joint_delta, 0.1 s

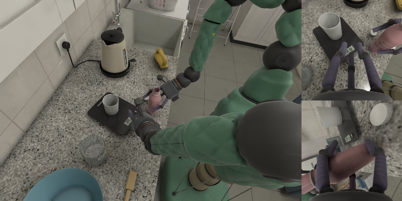R joints 24 10 71 94 136 46 42, 479 -136 64, 73 43 -53, -15 -66 -73, 76. L joints 1 31 44 90 107 33 39, 541 -43 108, 38 -74 -55, -64 -64 42, 30. Torso joints 380. Camera 499 354 740, -3 -60 -80, -99 -8 10

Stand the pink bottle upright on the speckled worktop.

R481448481548503482521493 L551463447556386518568531
